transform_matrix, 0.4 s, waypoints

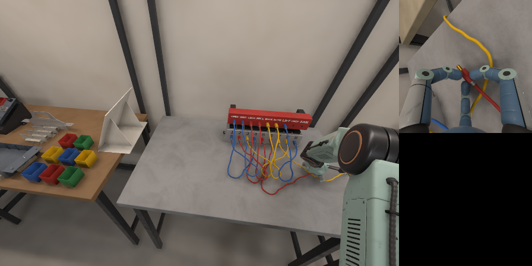R 620 -292 893, 33 -53 -78, -41 66 -63, 16, tips 0 -15 133, 15 8 133, -14 8 133. Base. Camera 53 222 1565, 75 11 -66, 14 -99 0
matrix: -0.850 -0.410 0.330 0.620 -0.526 0.662 -0.533 -0.292 0.000 -0.627 -0.779 0.893; gripper: 0.016; thumb: 0.000 -0.015 0.133; index: 0.015 0.008 0.133; middle: -0.014 0.008 0.133
base: 0.000 0.000 0.000

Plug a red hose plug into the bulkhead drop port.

matrix: -0.864 -0.391 0.318 0.637 -0.504 0.674 -0.541 -0.309 -0.003 -0.627 -0.779 0.875; gripper: 0.012; index: 0.011 0.008 0.131; middle: -0.011 0.008 0.131
